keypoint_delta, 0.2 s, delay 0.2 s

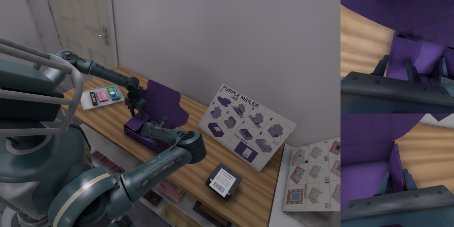R 72 788 639, 49 77 41, 82 -25 -51, 34. L -113 736 749, 10 99 -5, 85 -11 -52, 48. Base. Camera 821, 7 68 73, 99 -10 0

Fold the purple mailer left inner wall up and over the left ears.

R503508500505497499497499503 L494538470485500585522482564 B500500500
